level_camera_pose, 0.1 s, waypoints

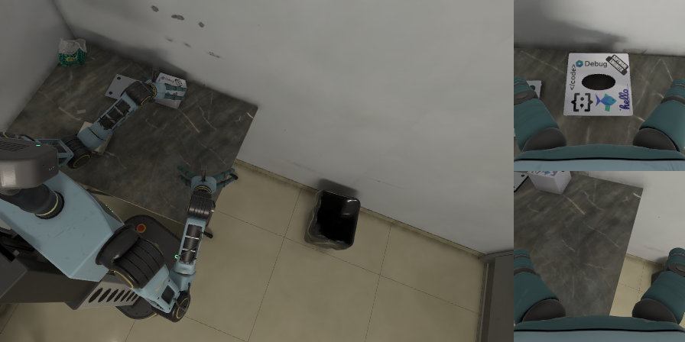R -92 1136 428, 1 64 77, 100 0 -2, 112, tips 19 -93 114, 19 93 114, -19 93 114, -19 -93 114. L -291 1188 822, 21 73 65, 95 0 -30, 112, tips 18 95 113, 19 -95 113, -19 -92 115, -19 94 113. Base. Camera 2024, 7 93 36, 100 -8 0
R477784357501564577600500498112t500500500i500500500m500500500r500500500 L427797455521573565595500470112t500500500i500500500m500500500r500500500 B500500500

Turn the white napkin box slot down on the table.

Rt500499499i500502498m500502498r500498498 L427797455522573565595500468112i500501500m500497497 B501500500
